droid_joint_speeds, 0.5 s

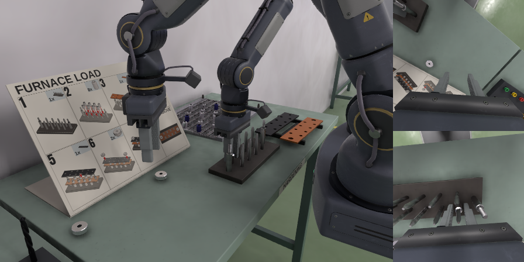R joints -27 55 8 102 -38 41 71, 394 41 37, 0 0 -100, 8 100 0, 25. L joints -21 30 -38 100 -2 51 12, 459 292 146, 0 0 -100, -40 92 0, 44. Torso joints 572. Base. Camera 100 716 418, 47 -79 -39, -86 -51 -1

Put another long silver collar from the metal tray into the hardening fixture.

[0.16, -0.39, 0.17, -0.02, 0.16, 0.39, -0.26, 0.77, 0.00, 0.00, 0.00, 0.00, 0.00, 0.01, 0.00, 0.60, -0.002, 0.000, 0.000, 0.000]
